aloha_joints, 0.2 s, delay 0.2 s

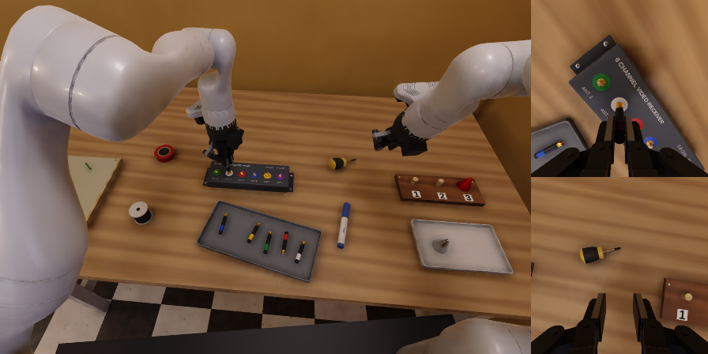R joints -13 6 -14 118 3 30 -2, 500 -330 192, 45 0 -89, 1 -100 0, 27. L joints 42 44 28 73 -21 68 -58, 564 70 98, -1 0 -100, 71 -70 0, 9. Camera 50 -4 670, 61 -4 -79, -7 -100 0
[0.727, 0.764, 0.494, 1.278, -0.368, 1.193, -1.007, 0.10, -0.234, 0.108, -0.248, 2.058, 0.051, 0.517, -0.034, 0.32]

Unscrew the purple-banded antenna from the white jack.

[0.781, 0.781, 0.603, 1.284, -0.444, 1.208, -1.421, 0.07, -0.234, 0.108, -0.248, 2.057, 0.051, 0.517, -0.034, 0.32]
